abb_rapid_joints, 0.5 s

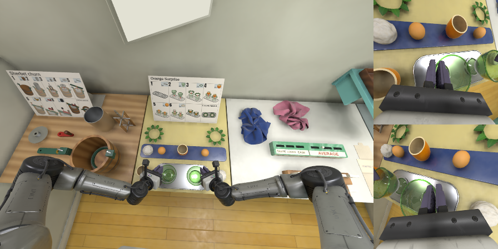R joints 48 35 -122 111 -29 -53 -67, 313 -73 92, 57 48 -67, 48 -85 -21, 6. L joints 41 45 -118 115 -33 -59 -62, 298 155 91, 65 -33 -68, -26 -94 20, 6. Torso joints 618. Base. Head 5 66. Camera 219 6 884, 40 4 -91, 9 -100 0
T_ROB_R: MoveAbsJ [47.7,34.5,-122.2,110.6,-28.7,-53.1,-66.6], vmax, fine, tool0;
T_ROB_R: g_MoveTo 6.0;
T_ROB_L: MoveAbsJ [41.2,45.1,-118.0,114.7,-32.6,-58.6,-61.8], vmax, fine, tool0;
T_ROB_L: g_MoveTo 6.0;
Set_torso [618.2];
Set_base [0.0,0.0,0.0];
Set_head [5.3,66.0];

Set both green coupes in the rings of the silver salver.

T_ROB_R: MoveAbsJ [47.0,34.1,-122.1,109.2,-29.2,-52.6,-66.1], vmax, fine, tool0;
T_ROB_R: g_MoveTo 24.0;
T_ROB_L: MoveAbsJ [40.8,44.9,-117.9,113.6,-32.7,-57.8,-61.2], vmax, fine, tool0;
T_ROB_L: g_MoveTo 24.0;
Set_base [0.0,-0.1,0.0];
Set_head [5.2,66.0];
